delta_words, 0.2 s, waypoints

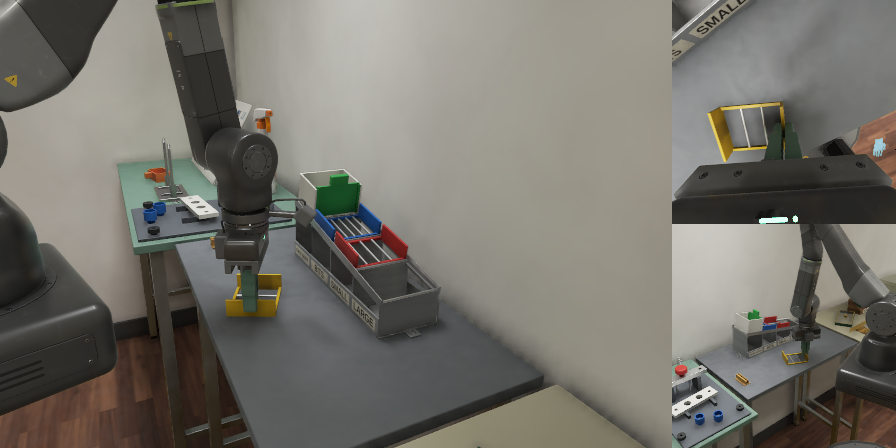R -125 356 636, 0 100 0, 1 0 -100, 3. Base. Camera 381, 1 34 94, 100 -1 0

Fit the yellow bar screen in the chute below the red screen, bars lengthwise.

R right 10 up 50 cw 7 tipleft 1 close 3 B500500500
